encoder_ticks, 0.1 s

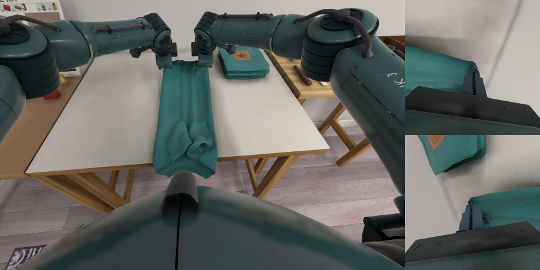R joints 96 6 -111 48 76 -49 -35, 738 -70 877, 66 1 -75, -75 1 -66, 3. L joints 96 4 -113 45 78 -48 -36, 742 66 878, 66 0 -75, 75 0 66, 3. Torso joints 288. Base. Head -6 52. Camera 104 -7 1210, 62 -6 -78, -10 -100 0
3136,2117,781,2594,2908,1489,1645,3,3141,2095,757,2566,2933,1499,1633,3,288,0,0,2048,1984,2635

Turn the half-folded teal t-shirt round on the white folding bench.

3129,2113,781,2584,2906,1494,1642,0,3133,2091,757,2555,2932,1504,1630,0,288,0,0,2048,1985,2635
